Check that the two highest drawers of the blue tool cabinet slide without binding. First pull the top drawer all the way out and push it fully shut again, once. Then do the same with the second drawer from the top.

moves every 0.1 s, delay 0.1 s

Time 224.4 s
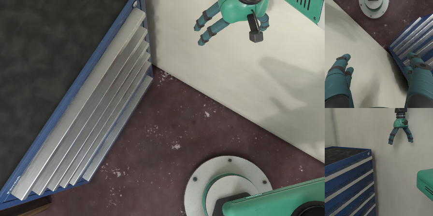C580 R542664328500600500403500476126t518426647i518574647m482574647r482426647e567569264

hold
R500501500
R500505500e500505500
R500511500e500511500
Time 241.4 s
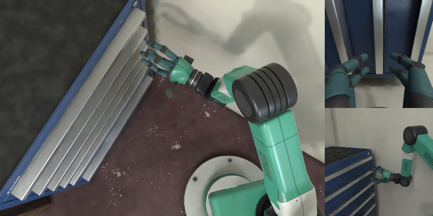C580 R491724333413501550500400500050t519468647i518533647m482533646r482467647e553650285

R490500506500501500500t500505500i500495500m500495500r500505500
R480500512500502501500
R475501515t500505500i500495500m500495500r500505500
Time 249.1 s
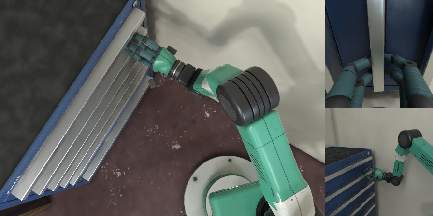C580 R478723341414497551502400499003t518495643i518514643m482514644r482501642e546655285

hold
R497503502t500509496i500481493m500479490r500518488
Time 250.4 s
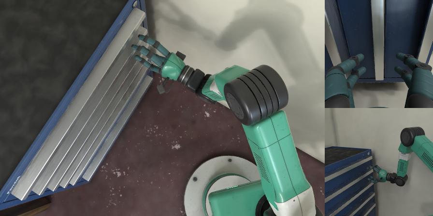C580 R489724335414501551499400500071t518458647i518545646m482545646r482458647e554650285

R545500474498493498500m500499500
R540500477499493498500
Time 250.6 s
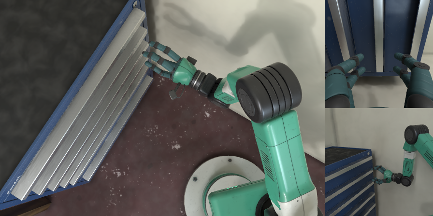C580 R498724329412503547498400502070t518457647i518543647m482543647r482457647e561648286

R529500483499495498500
R520500488499497499500
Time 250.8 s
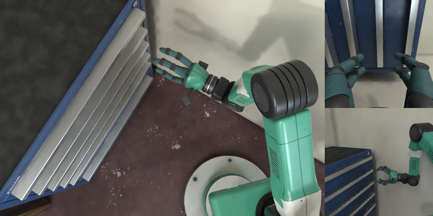C580 R505724325410504543496400502069t518457647i518543647m482543647r482457647e566646287

R509500494
R503500498500499500500
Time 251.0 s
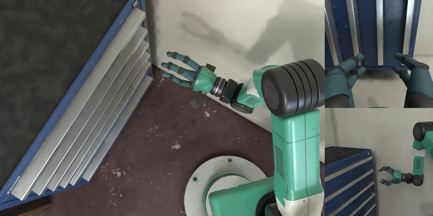C580 R508724323410505542496400503069t518457647i518543647m482543647r482457647e567646287

hold
hold
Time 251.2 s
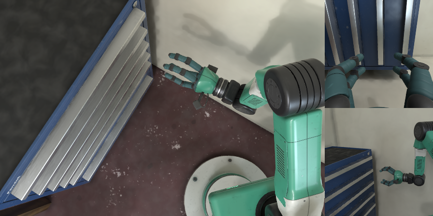C580 R509724323409505542496400503069t518457647i518543647m482543647r482457647e568646287

hold
hold
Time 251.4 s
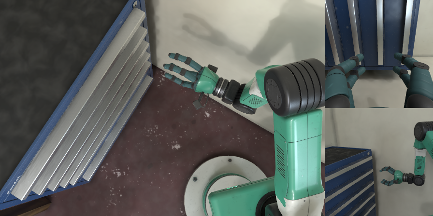C580 R509724323409505542496400503069t518457647i518543647m482543647r482457647e568646287

hold
hold
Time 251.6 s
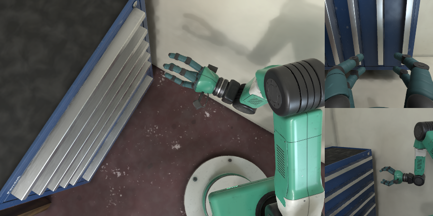C580 R509724323409505542496400503069t518457647i518543647m482543647r482457647e568646287

hold
hold
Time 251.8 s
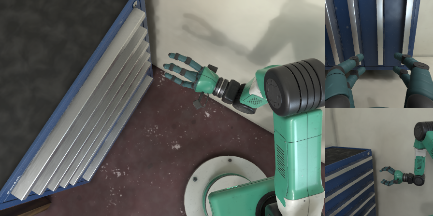C580 R509724323409505542496400503069t518457647i518543647m482543647r482457647e568646287

hold
hold
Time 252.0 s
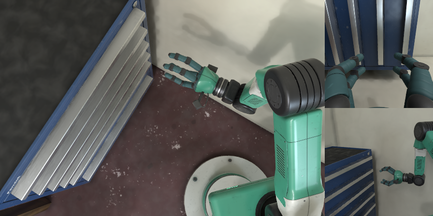C580 R509724323409505542496400503069t518457647i518543647m482543647r482457647e568646287

done
